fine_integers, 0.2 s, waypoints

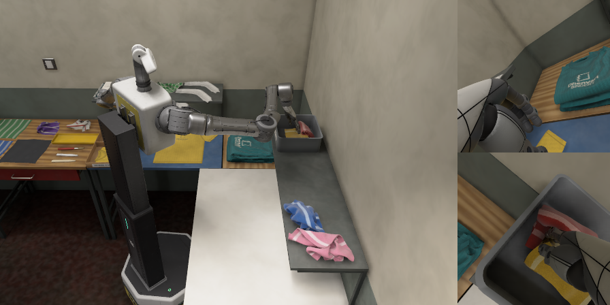R 731 -258 396, -38 30 -88, 69 -54 -48, 40, tips 30 105 101, 29 155 104, 5 166 110, -20 156 105. L 481 324 258, 25 -4 -97, -95 16 -25, 28, tips 15 -29 134, 25 -73 136, 6 -73 135, -11 -73 131. Base. Camera -578 -1371 1485, 51 61 -61, 77 -64 0
73056,-25760,39581,-24054,-11687,2981,3977,3042,10458,10119,2897,15513,10424,484,16595,10979,-1966,15617,10546,48144,32445,25772,-19125,22594,-2901,2805,1493,-2850,13415,2485,-7265,13556,647,-7285,13518,-1148,-7319,13123,0,0,0

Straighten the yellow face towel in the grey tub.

72387,-25480,39319,-23736,-11773,3149,3747,3022,10438,10132,2901,15516,10421,487,16017,11575,-1903,15598,10578,48201,32447,25751,-19131,22599,-2898,2820,1526,-2854,13418,2464,-7332,13542,646,-7278,13518,-1145,-7241,13142,3,-2,4
